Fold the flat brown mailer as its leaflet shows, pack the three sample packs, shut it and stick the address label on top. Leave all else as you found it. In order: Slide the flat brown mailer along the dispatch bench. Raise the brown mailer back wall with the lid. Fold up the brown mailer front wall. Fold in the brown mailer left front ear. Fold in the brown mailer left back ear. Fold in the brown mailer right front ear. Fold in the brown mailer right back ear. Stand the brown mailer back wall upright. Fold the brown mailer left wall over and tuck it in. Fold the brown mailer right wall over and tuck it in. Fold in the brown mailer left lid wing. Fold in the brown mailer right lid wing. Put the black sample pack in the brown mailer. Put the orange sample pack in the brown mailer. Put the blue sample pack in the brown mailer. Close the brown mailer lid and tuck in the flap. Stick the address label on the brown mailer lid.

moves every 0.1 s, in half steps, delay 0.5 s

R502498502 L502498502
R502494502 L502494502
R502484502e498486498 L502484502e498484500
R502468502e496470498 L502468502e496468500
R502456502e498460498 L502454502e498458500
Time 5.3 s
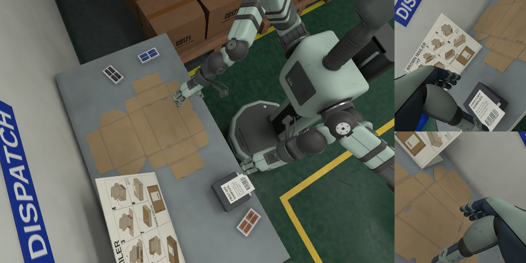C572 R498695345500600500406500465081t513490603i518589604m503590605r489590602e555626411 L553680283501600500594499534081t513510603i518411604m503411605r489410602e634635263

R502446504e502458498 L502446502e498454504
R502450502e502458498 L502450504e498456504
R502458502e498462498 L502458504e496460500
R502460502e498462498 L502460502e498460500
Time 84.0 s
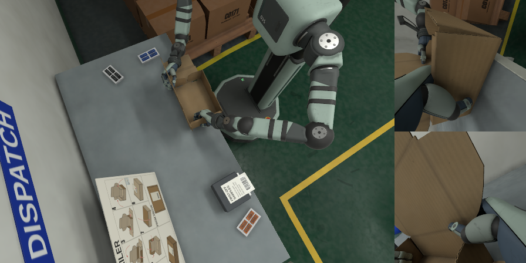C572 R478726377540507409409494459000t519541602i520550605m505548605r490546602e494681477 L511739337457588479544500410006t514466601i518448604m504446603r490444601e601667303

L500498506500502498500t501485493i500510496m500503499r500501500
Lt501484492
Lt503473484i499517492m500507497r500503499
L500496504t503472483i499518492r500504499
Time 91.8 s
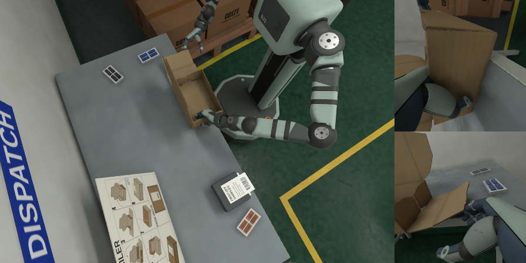C572 R501734430518550415402501480062t512502604i518576605m503577605r489577602e508666519 L511740338448582475544501410003t515467603i519452604m504451604r490450602e603669303

R501462444504470520500
R505470440505476518500i501502500
R509476437507480515500
R511482437511482513500
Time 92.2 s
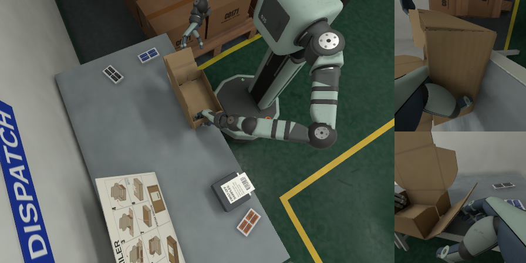C572 R501721424533555424410493456062t512502604i517576605m503577605r489577602e513656525 L511740338447581476544501410003t515467603i519452604m504451603r490450602e603669303

R509488443516476521500i501501500
R502494448521470532500
R498502454523464540500
R495508457525460544500
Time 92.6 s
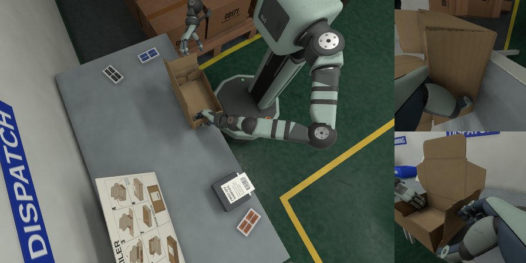C572 R502714412540564434424484438062t512502604i517576605m503577605r489577602e505647516 L511740338447581475544501410003t515467603i519452604m504451603r490450602e603669303

R493516457522458546500e489462417
R493524459519456544500
R491534463515454543500i500503500
R489540467513452543500
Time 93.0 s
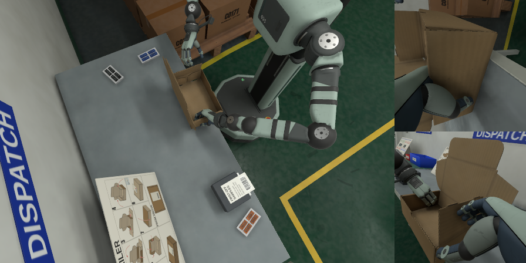C572 R504712401538579451441480422062t512502604i518576605m503577605r489577602e498637500 L511740338448581475544501410003t515467603i519452604m504451603r490450602e603669303

R484544475512454545500i500503500
R481548484512458547500
R476552496512464549500i499500500
R475554506512470551500t500502500m500498500r500498500
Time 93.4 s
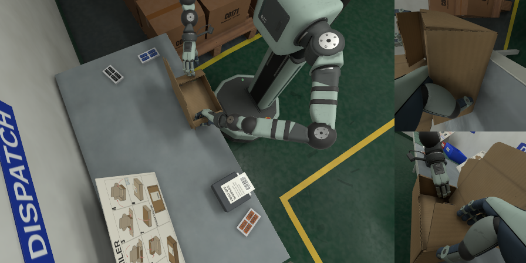C572 R502716392520595474477479405061t512502604i518575605m503577605r489577602e495629482 L511740338448581475544501410003t515467603i519452604m504451603r490450602e603669303

R475544510506478547500t500503500i500496500m500497500
R477530512501482540500t500508500i500496500r500496500
R481522512497486532500
R483514509498490524500t500508500i499495500m500497500r500496500
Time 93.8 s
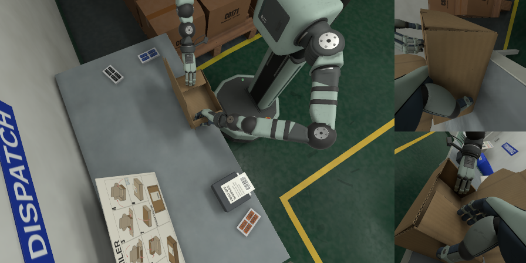C572 R498726388492599485516487402063t512502604i518578606m504577605r489577602e495628466 L511740338448581475544501410003t515467603i519452604m504451603r490450602e603669303

R488508505499496512500t500506500i499494500m500496500r500495500
Rt500497500i500495500m500498500r500500501
Ri500495500r500502500
Ri500495500m499499500
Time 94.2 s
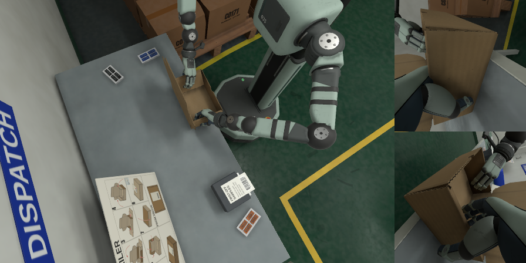C572 R492734390463592484535498406057t513507604i518577605m504575605r489574602e495631458 L511740338448581475544500410003t515467603i519452604m504451603r490450602e603669303

Rt500501500i500497500r500498500
R498502500500500496500t500508500i499495501m500498500r500495500
R496504498502500494500t501509500
R494506498505502492500m500498500
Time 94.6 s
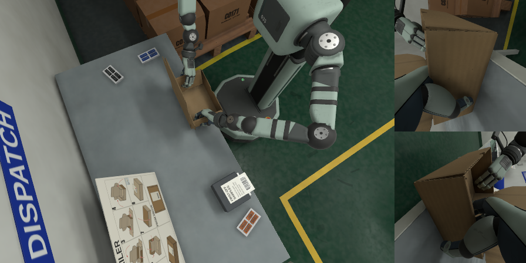C572 R491735390456588482538500408051t513510604i518575605m504572605r489571603e494632458 L511740338448581475544500410003t515467603i519452604m504451603r490450602e603669303

R494506498505500490500t500505500i500494500m500497500r500498500
R492506497503500488500r500497500
R492508497503500488500t500504499i500494499m500497499r500497500
R494508498505502490500t500504499i500494500m500496500r500496500
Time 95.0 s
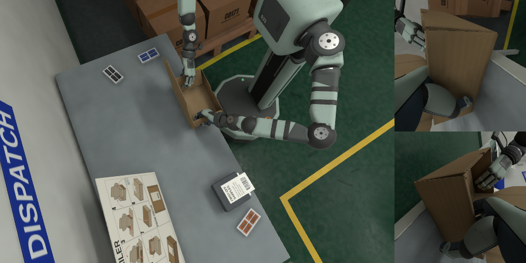C572 R490735390458589483538500408048t513512605i518574605m503571605r489569602e494632458 L511740338448581475544500410003t515467603i519452604m504451603r490450602e603669303

R494506498505502492500t500504499i500494500m500496500
R494506498503500492500t500504499i500495500m500496500r500497500
R496506498502500494500t500505499i500494499m500496500r500497500
R496504500502500496500t500506499i500494499m500496500r500497500
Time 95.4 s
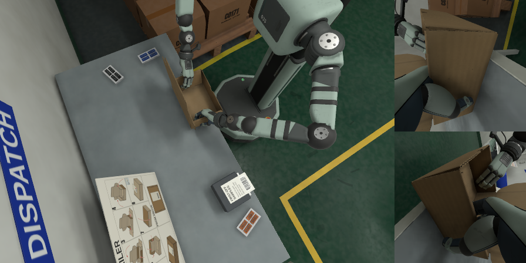C572 R490737390464592485538500408039t513518604i518570606m503569605r489566602e494633457 L511740338448581475544500410003t515467603i519452604m504451603r490450602e603669303

R496504500t500506499i500494499m500496500r500497500
Rt500506499i500493499m500496499r500497500
Rt501507498i499493499m500496499
R496502502t501509498i499492499m500496499
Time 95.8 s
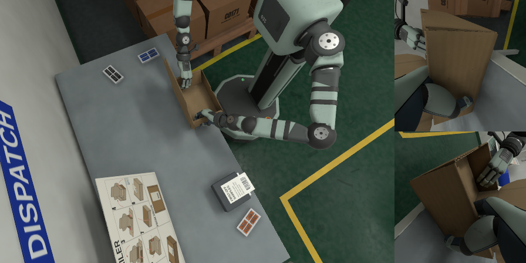C572 R489738389470595488538500407029t513523603i518565605m503564605r489562602e494634456 L511740338448581475544500410003t515467603i519452604m504451603r490450602e603669303

R496500502t501510497i499492499m500496499r500497499
Rt501511497i500491499m500495500
R498498502t501512496i500490498m500495499
Rt501514496i500489498m500494499
Rt501515495i500488498
R498500502t501516494i499488497m500493498
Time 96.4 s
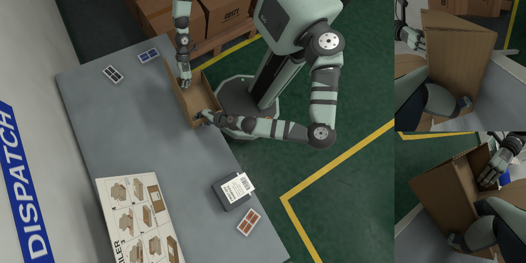C572 R489738389471595488538500408022t513527603i517562605m503561605r489560602e494634456 L511740338448581475544501410003t515467603i519452604m504451604r490450602e603669303

Rt502518493i499487497m500492498
hold
Rt502520492i500486497r500497499
Rt502521492i500485497m501492498
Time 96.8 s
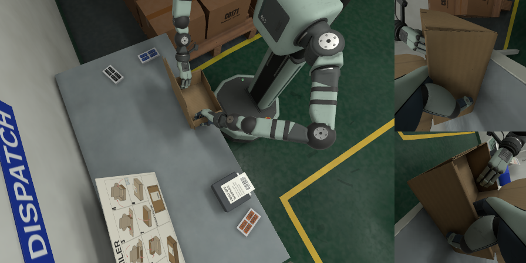C572 R489737389471595488538500408021t513527603i518561605m503561605r489559602e494633456 L511740338448581475544501410003t515467603i519452604m504451603r490450602e603669303

Rt502522491i500484496m501491498
Rt502523490i499483495
Rt502524489m500490497
Rt503525489i499483495m500490497r501497500
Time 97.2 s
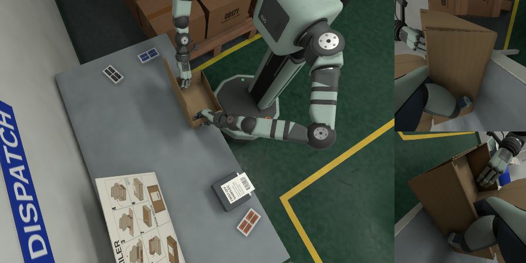C572 R489737389471595488538500408020t513527603i517561605m503560605r489559602e494633456 L511740338448581475544501410003t515467603i519452604m504451603r490450602e603669303

R500506500495500512500
R500512498488500529500t502520491i500488497m500494498
R500518496485500537500t501515494i500492498m500496499r500498500
R498522496485500537500t501513495i499494498m500498499
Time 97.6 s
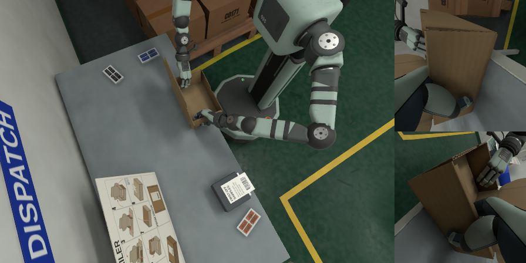C572 R488737389471595488538500408017t513529603i518559605m504559605r489558601e494633456 L511740338448581475544501410003t515467603i519452604m504451603r490450602e603669303

R496520496490500525500t501511496i499496499
R496516496497500512500t501510497i499495499
Rt501510497i500496499m500499500
R496516498t501509497
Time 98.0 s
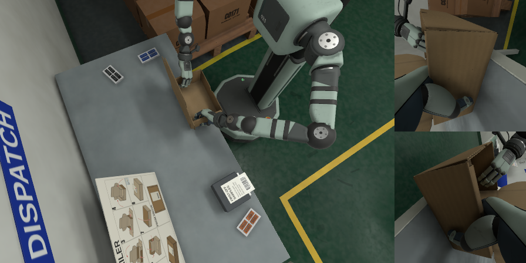C572 R488738389458589483538500408011t513531603i518555604m504555604r490556602e494634456 L511740338448581474544500410003t515467603i519452604m504451603r490450602e603669303

hold
Ri500497500
Rt501511497i500496500r500499500
R496512498500500502500t502522491i499489497m500495499r500498499
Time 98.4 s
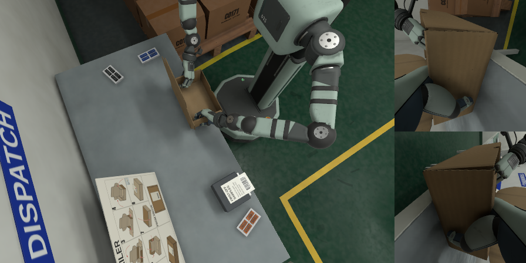C572 R488739389446582478538500407012t513529603i517554604m504554604r490554602e493638456 L511740338448581475544500410003t515467603i519452604m504451603r490450602e603669303

R494508498502500498500t504533482i499482493m500491497r500496499e498506504
R494502498502500496500t505533481i499482492r500496499
R492496495502500494500i500481492m500491496
R497492492503498490500t503525487i501491496m500496498
R499488492501498488500t502517492i500494498m500498499r500499500
R500492494506500480500t501507497i499497499m500499500
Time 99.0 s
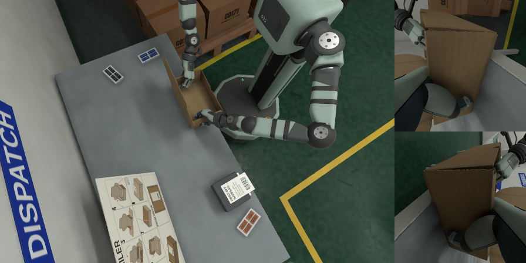C572 R488739389447582479538500407012t513530603i517554605m504554604r490554601e493638456 L511740338448581475544500410003t515467603i519452604m504451603r490450602e603669303

R502498494508500473500t500501500i499499500m500499500
R504502496508500475500r500499500
R506502498508500481500
R506502498505500488500
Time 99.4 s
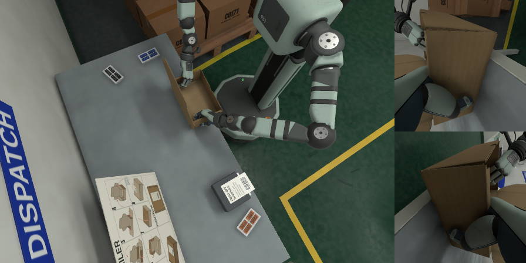C572 R487738389452586482538501407004t514533602i517549603m503550603r490551601e493636457 L511740338448581475544500410003t515467603i519452604m504451603r490450602e603669303

R504500498t501498501i501506502m500503502r500501501
Rt501500501i501505502r500499501
R502498498t502512496i501498499m500499500r500498501
R500498500t504526488i500487495m501494497
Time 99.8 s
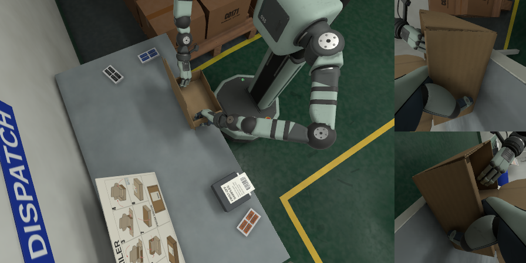C572 R488738389467593487538500407007t513530603i517549603m503550603r490551601e494634456 L511740338448581475544501410003t515467603i519452604m504451603r490450602e603669303

R500498500t506536478i499480491m501490495
R500496496i499484493r500493497
Rt506533480i500484493m500492497r501492497
Rr501492497
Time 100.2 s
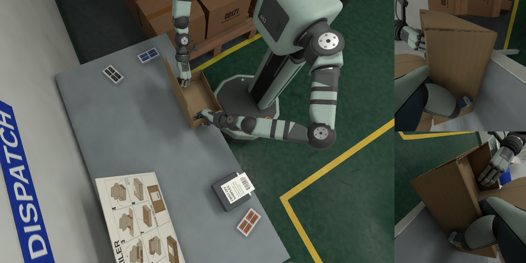C572 R488738389471595489538501407012t512528604i517553605m503552605r490551602e494634456 L511740338448581475544501410003t515467603i519452604m504451603r490450602e603669303

R500498496r501493497
hold
hold
R500506496493500515500
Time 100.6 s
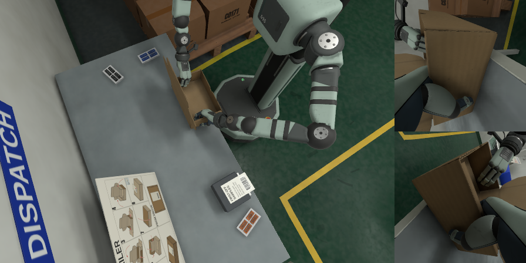C572 R488738389471595489538501407004t512533603i515548603m504550603r489550603e494633456 L511740338448581475544501410003t515467603i519452604m504451603r490450602e603669303

R498514496485500533500t505528485i503488495m500495498r500495498
R498516496483500539500t504523489i503491497m500497499r500496498
R498516494483502537500t503519492i502494498m500498499
R496516496490502523500t502516493i500496499r501497499
R496514496497500510500t502515494i499497499m500499499r501498499
Rt501514495
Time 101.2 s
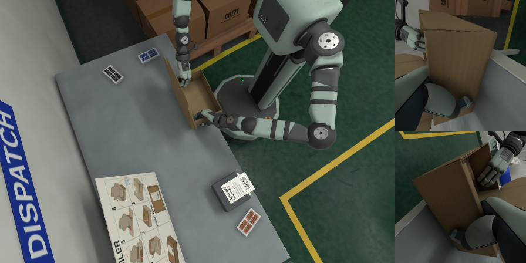C572 R488738389467594487538501408003t512532603i514548603m503549604r490549602e494634456 L511740338448581475544501410003t515467603i519452604m504451603r490450602e603669303

Rt501513495i500498499
Rt501513496m501500500r500499500
R496514498t500512496i500499500
Rt501516494i500497499m500499500 L504522500
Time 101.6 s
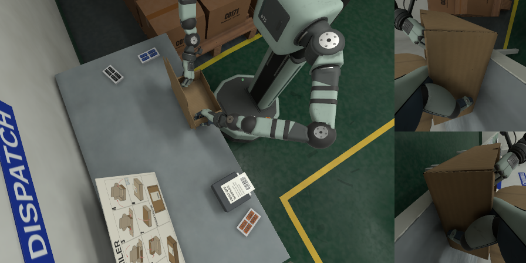C572 R488739389447582479537500407005t513531604i518547603m503549604r489549602e493638456 L511740338448581474545500410003t515467603i519452604m504451603r490450602e603669303

R496504498t503527486i499490496m500495498r500496499 L504512500
R494494496t505535479i499485493m500492497r500495498 L502502500
R479486486498498506500i499484492m500492496r500494498e500496506 L492492495
R464480479t504534479i500483492m500491496 L477484488500500504500
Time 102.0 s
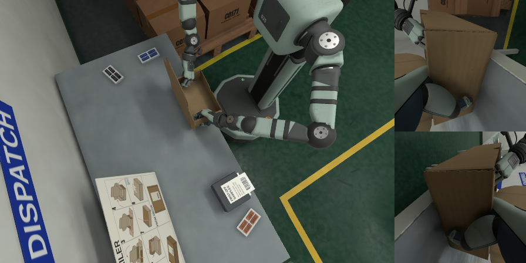C572 R488739389447582479537500407006t514530604i518548603m504549603r490549602e493638456 L511740338448581474545500410003t515467603i519452604m504451603r490450602e603669303

R450484476498498504500r501493497 L461484485
R444492473498496502500 L451490480500498502500
R442500471498496500500 L446496478500496500500
R446504472498498500500 L446502476500496500500
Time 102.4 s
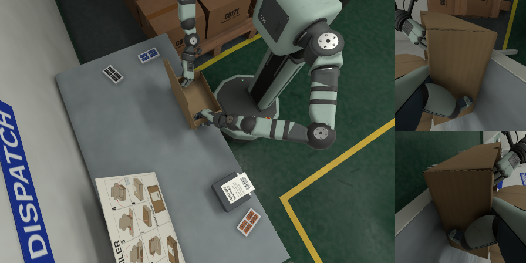C572 R487739388447582479538501408004t514532603i516548603m504549604r490549602e493637456 L511740337449582474544500410003t515467603i519452604m504451604r490450602e603669303

R460510479498498502500 L461510483e467516511
R477514488 L479514492e475520510
R492510495 L492510499e483510507
L498502502500500502500
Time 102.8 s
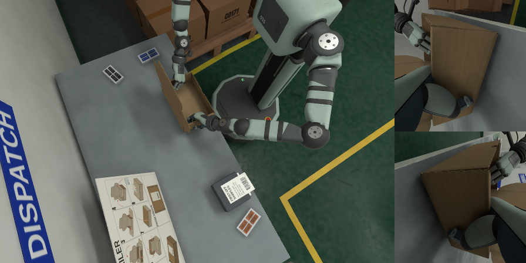C572 R475736382446581477541501409004t513532603i518547603m503549604r490549602e493637455 L501737332448581473546500411003t515467603i519452604m504451604r490450601e598668304

hold
hold
R500500500498500502500t502519492i499492497m500496498r500497499 L500502504500500504500t501482492i498510496m500504498r500502499
R500498500498500504500t499500500i500500501m500499500r500499500 L502500504498498506500t499500500i500501500m500501500r500501500
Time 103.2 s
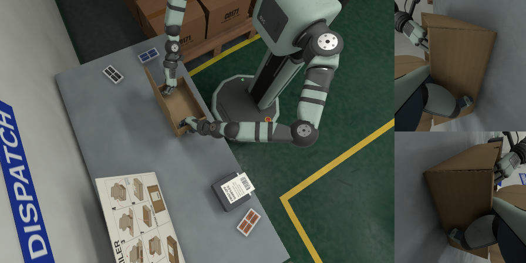C572 R468738378447581476542501409003t514532603i518547603m503548604r490549602e493641452 L494740328449581472547500412003t515467603i519452604m504451604r490450602e591670306

R500496500496500506500t500499500i500501500m500501500r500501500 L504498504498498506500t500501500i500499500m500499500r500499500
R500496502496500506500t500501500i500500499m500500499r500500499 L506496504498500506500t500499500
R500492504t500502499i500500499m500500499 L504494504t500498499
R500488504t500501499m500501500r500501500 L502490502t500498499m500499500r500499500
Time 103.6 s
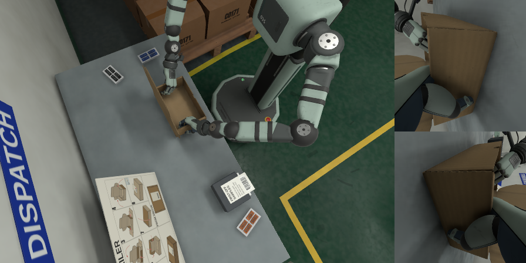C572 R468739378447581476542501409004t514531603i518547603m503548604r490549602e493642452 L494740328449581472547500412003t515467603i519452604m504451604r490450602e590669306

R502484504500500502500t500498499i500504500m500504500r500505500 L504484502t500502499i501496500m500496500r500496500
R508478505t499497500i500505501m500504501r500506500 L510478505t499503499i500496500r500497500
R521464510t499492500i500509501m500507501r500507500 L519464512t498509500i500492500m500494501r500494500
R533450517t499490500i500511501m500509501r500508500 L531448517t498511501i499491500m500491501r500492500
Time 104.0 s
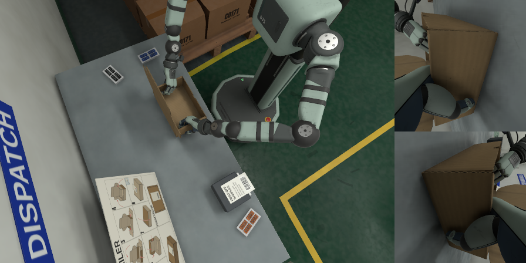C572 R467738378445579474542500409008t514529604i518548604m503549604r490550602e493642452 L494739329447579471548500412008t515470604i519450605m504450604r490450602e592670305

R542436524t499490501i500511501m500509501r500508500e514444531 L544434524t498510501i499492500m500491501r500492500
R546430524500504498500i500506501 L548430524504498500500t499506501i499496501m500495501
R536448499501514486500 L536448507522484502500
R522474472502526472500t500502500i500498500m500498500r500498500 L519472488544468506500
